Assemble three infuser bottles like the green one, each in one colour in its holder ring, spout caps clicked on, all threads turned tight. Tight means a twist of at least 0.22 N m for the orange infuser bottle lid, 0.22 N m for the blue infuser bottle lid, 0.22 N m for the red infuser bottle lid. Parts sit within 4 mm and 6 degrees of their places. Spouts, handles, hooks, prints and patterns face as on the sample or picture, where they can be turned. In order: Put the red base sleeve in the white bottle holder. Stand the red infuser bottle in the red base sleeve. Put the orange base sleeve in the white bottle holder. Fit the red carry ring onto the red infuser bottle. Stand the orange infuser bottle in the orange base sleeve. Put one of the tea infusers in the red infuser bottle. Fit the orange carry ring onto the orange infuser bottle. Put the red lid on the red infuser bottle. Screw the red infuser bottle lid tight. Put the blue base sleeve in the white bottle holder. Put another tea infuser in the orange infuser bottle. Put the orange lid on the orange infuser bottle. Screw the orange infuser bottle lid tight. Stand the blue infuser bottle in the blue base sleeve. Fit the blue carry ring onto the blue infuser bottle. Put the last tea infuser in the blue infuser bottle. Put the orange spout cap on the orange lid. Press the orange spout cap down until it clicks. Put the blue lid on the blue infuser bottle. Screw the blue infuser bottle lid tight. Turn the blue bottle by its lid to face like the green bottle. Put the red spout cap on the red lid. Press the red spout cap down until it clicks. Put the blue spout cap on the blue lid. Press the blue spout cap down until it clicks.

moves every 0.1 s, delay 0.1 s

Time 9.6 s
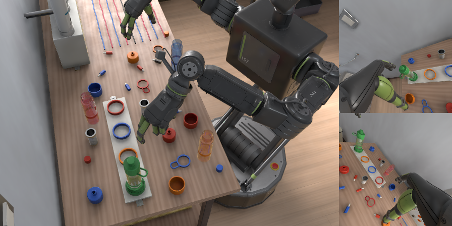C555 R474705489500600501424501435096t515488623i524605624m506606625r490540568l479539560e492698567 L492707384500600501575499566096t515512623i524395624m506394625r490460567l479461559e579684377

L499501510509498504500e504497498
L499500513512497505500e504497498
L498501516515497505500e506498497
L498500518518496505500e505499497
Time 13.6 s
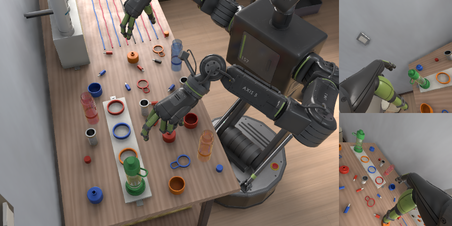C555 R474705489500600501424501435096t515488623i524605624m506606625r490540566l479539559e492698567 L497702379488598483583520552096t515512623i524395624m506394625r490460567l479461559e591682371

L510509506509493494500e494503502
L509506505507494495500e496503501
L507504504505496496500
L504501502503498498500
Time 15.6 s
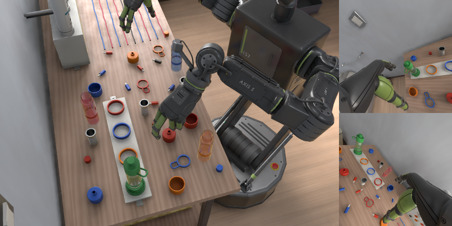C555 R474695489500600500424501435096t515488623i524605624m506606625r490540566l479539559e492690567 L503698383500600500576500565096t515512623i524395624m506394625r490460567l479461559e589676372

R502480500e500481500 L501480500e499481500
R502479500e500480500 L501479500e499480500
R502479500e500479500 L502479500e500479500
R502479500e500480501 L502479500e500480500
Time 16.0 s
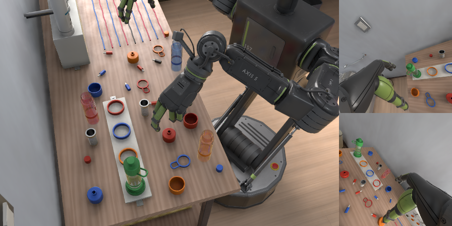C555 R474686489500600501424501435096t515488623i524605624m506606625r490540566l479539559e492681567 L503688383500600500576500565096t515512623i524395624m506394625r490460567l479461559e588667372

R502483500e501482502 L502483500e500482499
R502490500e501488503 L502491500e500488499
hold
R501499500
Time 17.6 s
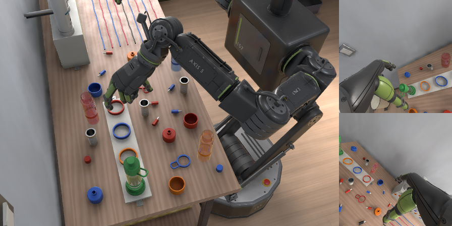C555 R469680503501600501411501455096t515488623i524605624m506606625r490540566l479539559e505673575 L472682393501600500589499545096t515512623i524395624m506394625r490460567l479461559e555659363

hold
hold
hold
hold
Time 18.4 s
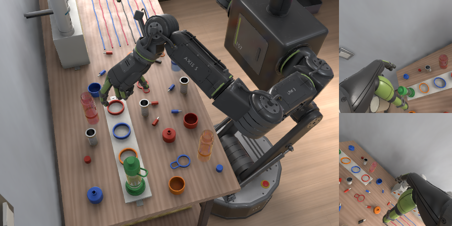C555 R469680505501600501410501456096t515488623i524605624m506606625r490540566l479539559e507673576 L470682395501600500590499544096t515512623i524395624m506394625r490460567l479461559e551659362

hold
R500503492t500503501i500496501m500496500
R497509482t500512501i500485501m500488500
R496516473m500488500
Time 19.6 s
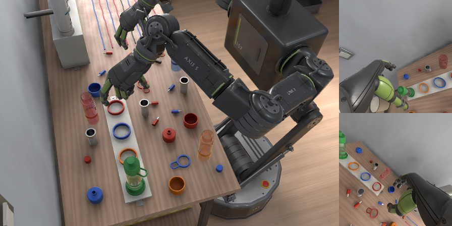C555 R471707470501600501410501456055t516515624i524584626m506586625r490540565l479540559e491668558 L471682395500600500590500544096t515512623i524395624m506394625r490460567l479461559e551659362

R520536466500500501500
R523536469e482503461
R525536471
R528536473
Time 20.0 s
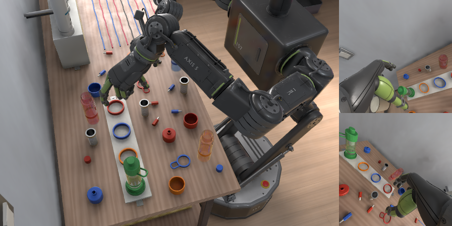C555 R479723455500600501410500456066t515506624i524587626m506587625r490540566l479539560e482670542 L470682395500600500590500544096t515512623i524395624m506394625r490460567l479461559e551659362

R531536475500500500500
R533535478
R534535480e493518452
R536535484e496521454
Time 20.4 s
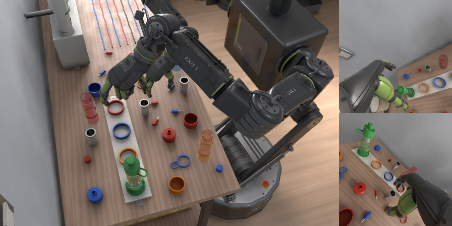C555 R493739445500600501410500456066t515506624i524587626m506587625r490540566l479539560e476676522 L471682395500600500590500544096t515512623i524395624m506394625r490460567l479461559e551659362

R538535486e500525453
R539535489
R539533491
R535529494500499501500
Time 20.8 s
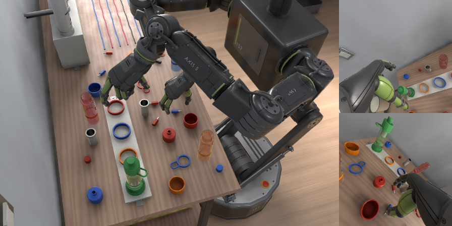C555 R509755439500600501410500457066t515506624i524587626m506587625r490540566l479539560e476687501 L471682395500600500590500544096t515512623i524395624m506394625r490460567l479461559e551659362

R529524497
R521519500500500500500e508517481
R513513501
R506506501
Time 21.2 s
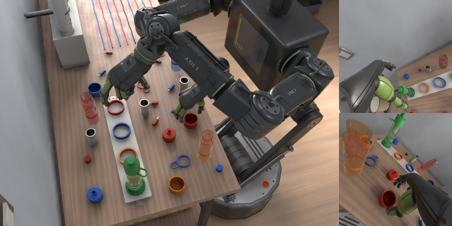C555 R520765437499600501410500456066t515506624i524587626m506587625r490540566l479539560e481698487 L471682394500600500590500544096t515512623i524395624m506394625r490460567l479461559e551659362

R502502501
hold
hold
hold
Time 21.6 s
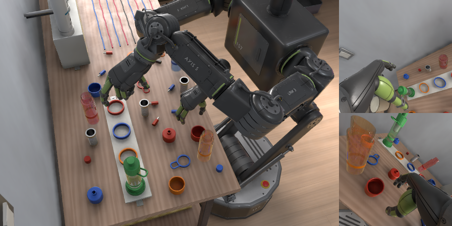C555 R521766437500600501410500456066t515506624i524587626m506587625r490540566l479539560e482700486 L471682395500600500590500544096t515512623i524395624m506394625r490460567l479461559e551659362

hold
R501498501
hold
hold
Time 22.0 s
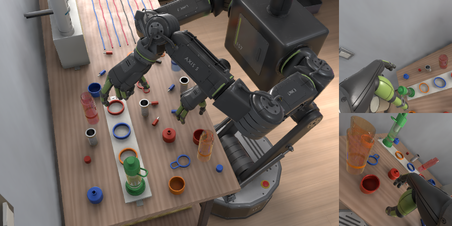C555 R521766437500600501410500456066t515506624i524587626m506587625r490540566l479539560e482700486 L471682394500600500590500544096t515512623i524395624m506394625r490460567l479461559e551659362

hold
R504497494500498500500
R508495486500496500500
R512494477500494500500
R514495471499493500500e509495478
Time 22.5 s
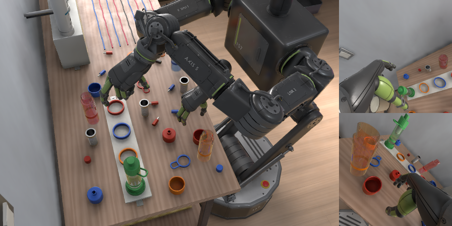C555 R523765434500600501411500454066t515506624i524587626m506587625r490540566l479539560e482699484 L471682395500600500590500544096t515512623i524395624m506394625r490460567l479461559e551659362

R514497470499493500500
R513500473500493500500
R509504482500494500500
R505506491499496499500e503508498
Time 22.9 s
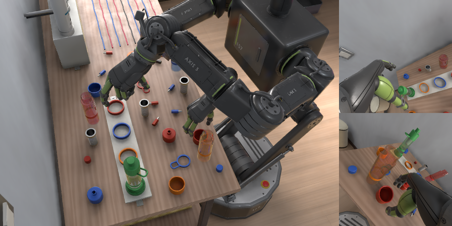C555 R528764422500600501417500445066t515506624i524587626m506587625r490540566l479539560e487698474 L471682394500600500590500544096t515512623i524395624m506394625r490460567l479461559e551659362

R502504497e501509502
hold
hold
R501499501
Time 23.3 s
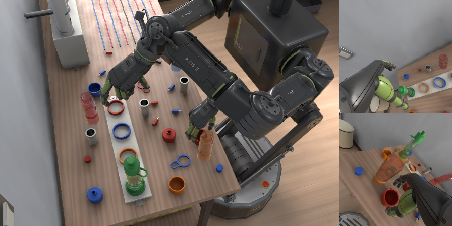C555 R529766419501600500419501442066t515506624i524587626m506587625r490540566l479539560e488701474 L471682394500600500590500544096t515512623i524395624m506394625r490460567l479461559e551659362

R501500501
R501503501
R501506502t500502500
R501508502t500507500i500498500m500497500r500500499l500500499
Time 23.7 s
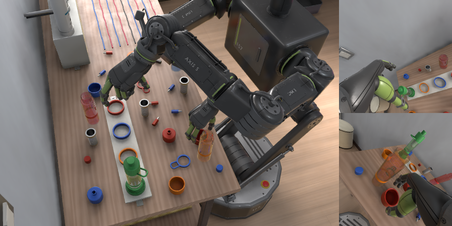C555 R530767419501600500419501442066t515506624i524587626m506587625r490540566l479539560e488702474 L471682394500600500590500544096t515512623i524395624m506394625r490460567l479461559e551659362

R500510502t500506500i500496500m500495500r500500499l501500500
R500508501t500505500i500496500r500499500
R501504501t500504500i500495500m500495500r500500501
R501502501t500504500i500495500m500495500
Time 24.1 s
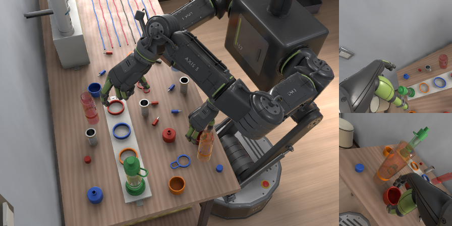C555 R530771419501600500419501442055t515512624i524583626m506583625r490540566l479539560e488704474 L471682394500600500590500544096t515512623i524395624m506394625r490460567l479461559e551659362

Rt500504500i500495500m500495500
Rt500499500i500495500m500501500
Ri500499500
Rt500506500i500498500m500497500r500500499l500500499
Rt501515499i500495500m500493499r500500497l500500497
R500498501t501520497i499492499m500490498
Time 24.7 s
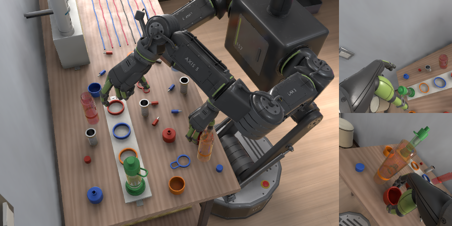C555 R530772419501600500419501442052t515513624i524579626m506581625r490540566l479539560e488705474 L471682394500600500590500544096t515512623i524395624m506394625r490460567l479461559e551659362

R500490501t501518497r500500497l501500497
R498481502t501518497i499490498m500490498r500500497l501500497
R489473506r500500497
R479469510r500500497l500500498e484476522
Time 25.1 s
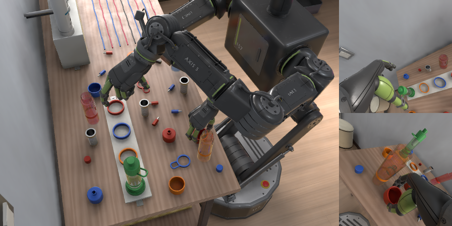C555 R529768419501600500419501442049t516515624i524578626m506580625r490540563l479539556e488703475 L471682394500600500590500544096t515512623i524395624m506394625r490460567l479461559e551659362

R470469514m500490498r500500497l500500498e481472532
R463470517e481472541
R459473518t500518497i499491499r500501497l500501498e483473546
R457477519
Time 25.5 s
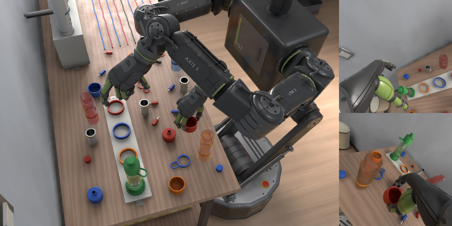C555 R516755425501600500419500442049t516515625i524578625m506580625r490540559l479539553e480691488 L471682394500600500590500544096t515512623i524395624m506394625r490460567l479461559e551659362

R456481520
R454485520
R453491520r499501499l500501499
R452495520e502494545
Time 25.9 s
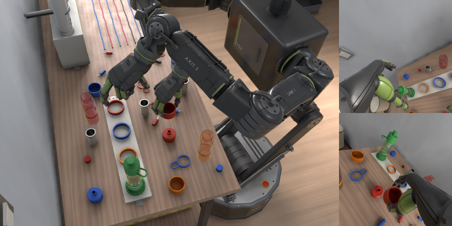C555 R497747433501600500419500441049t515515624i524578625m506580625r490541557l479540552e475684510 L471682395500600500590500544096t515512623i524395624m506394625r490460567l479461559e551659362

R453500520e504495540
R453504520t501518497r500502499l500501500
R454510520
R455514519
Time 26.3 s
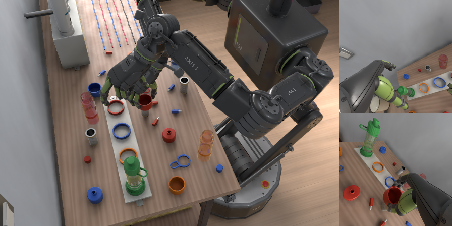C555 R475747441501600500419500441049t515515624i524578625m506580625r490542556l478541551e477682529 L471682395500600500590500544096t515512623i524395624m506394625r490460567l479461559e551659362

R457518518
R459522517
R466524514
R474522511e501508503
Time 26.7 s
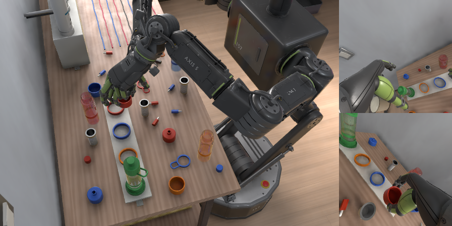C555 R456755449501600500419501441049t515515624i524578625m506580625r490543556l478542551e479687538 L471682395500600500590500544096t515512623i524395624m506394625r490460567l479461559e551659362

R484518507e500505500
R492513503
R498507501
hold
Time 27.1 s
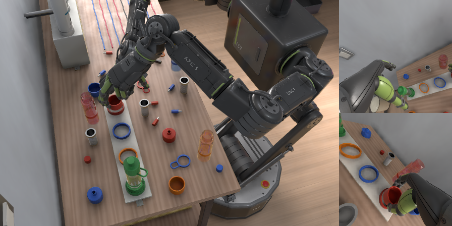C555 R447764453501600500419501442049t515515624i524578625m506580625r490543556l478542551e479690538 L470682395500600500590500544096t515512623i524395624m506394625r490460567l479461559e551659362

hold
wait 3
R502498499
R502498498
hold
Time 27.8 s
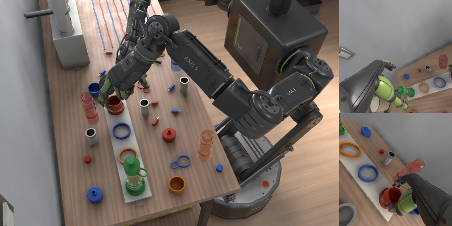C555 R447765453501600500419500442049t515515624i524578625m506580625r490543556l478542551e479690538 L471682395500600500590500544096t515512623i524395624m506394625r490460567l479461559e551659362

hold
hold
R502501501
R502504501501500501500
R502506501
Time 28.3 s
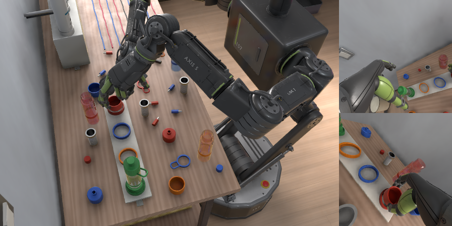C555 R447765453501600500419500442049t515515624i524578625m506580625r490543556l478542551e479690538 L471682395500600500590500544096t515512623i524395624m506394625r490460567l479461559e551659362

R501506500
R501506500
R501507500t501514498i499493499m500493498
R501505500t500505500i500498500m500497500
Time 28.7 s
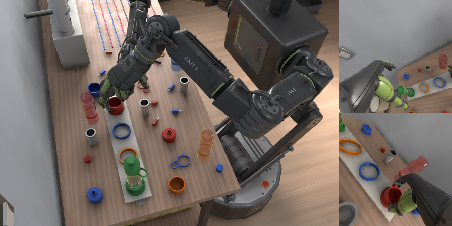C555 R447768453500600501419500442049t515515624i524578625m506580625r490543556l478542551e479692538 L471682395500600500590500544096t515512623i524395624m506394625r490460567l479461559e551659362

R501502500t500499500i500501500m500501500
Rt500497500i500503500m500503500
Rt500495500i500505500m500505500
Rt500493500i500508500m500508500r500498504l501498503
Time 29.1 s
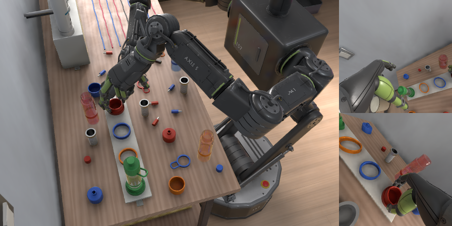C555 R447770453500600500419500442052t515513625i524580625m506581625r490543556l478542551e479693537 L471682395500600500590500544096t515512623i524395624m506394625r490460567l479461559e551659362

Rt500495500i500506500m500504500r500499504l500499503
Ri500503500r500498507l501498505
R501497500l500499503 L502500499t500495501i500507501m500506500
R502490500r500500503 L506506497500501500500t500488501i500515501m500512500
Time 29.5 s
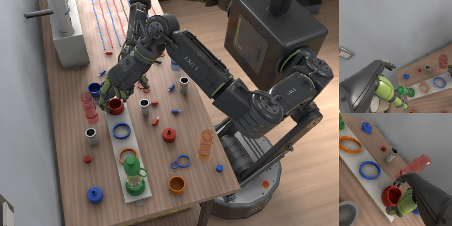C555 R447770453500600501419500442065t515507625i524587625m506587625r490541560l478540554e479693537 L470682395500600500590500544096t515512623i524395624m506394625r490460567l479461559e551659362

R502481500t500505500i500495500m500495500r500500504l500499504 L510515493500502500500t500488501i500514501m500512500
R501471499t500504500 L515525489500503500500t500487500i500510500m500512500
R500463498t500504500i500495500m500495500e500481504 L519533487500504500500t500495500i500504500m500505500
R498457497t500504500i500496500m500495500e501476503 L523539484500505500500t500495500i500503500m500505500
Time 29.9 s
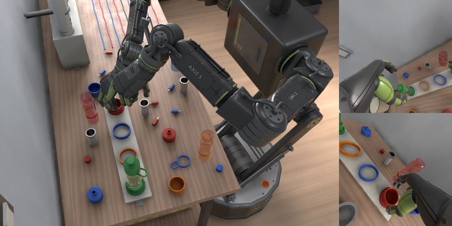C555 R447763453500600500419500442058t515510625i524583625m506583625r490541566l478539559e479690539 L474689392500600500591500541075t515499624i524410626m506407625r490460567l479461559e554663357

R495454496 L524543483500505500500t500494500r500500499
R490454493t499500500i500499500m500499500 L524545483501505500500t500485500i499506500m500507500r500500497l500499498e528525477
R483456489t500505500i500497500m500497500r500500499l501501499 L524544484501506500500t500494500i500502500m500503500r500500499l500499500
R474465484t500502500i500499500m501500500l501500500 L524545484500506499500t500504500i500499500m501500500l500500501
